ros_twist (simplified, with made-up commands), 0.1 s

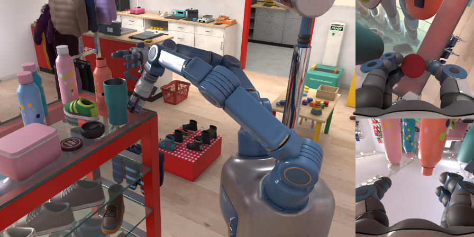R 517 -397 1652, 91 42 0, -42 91 0, 81, tips 0 -52 116, 15 51 117, -15 51 117. L 485 -261 1508, 46 -12 -88, -27 -96 -1, 34, tips 0 28 116, 16 -28 118, -14 -28 117. Camera 556 914 2033, -18 -88 -45, -98 20 0

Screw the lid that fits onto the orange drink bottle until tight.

right_twist: {linear: {x: 0.013, y: 0.033, z: -0.030}, angular: {x: 0.00, y: 0.00, z: 0.00}}
right_gripper: {position: 0.080}
right_thumb: {thumb_x: 0.000, thumb_y: 0.000, thumb_z: 0.000}
right_index: {index_x: 0.000, index_y: 0.000, index_z: 0.000}
right_middle: {middle_x: 0.000, middle_y: 0.000, middle_z: 0.000}
left_twist: {linear: {x: -0.021, y: 0.006, z: 0.040}, angular: {x: 0.00, y: 0.00, z: 0.00}}
left_gripper: {position: 0.019}
left_thumb: {thumb_x: 0.000, thumb_y: 0.000, thumb_z: 0.000}
left_index: {index_x: 0.000, index_y: 0.000, index_z: 0.000}
left_middle: {middle_x: 0.000, middle_y: 0.000, middle_z: 0.000}
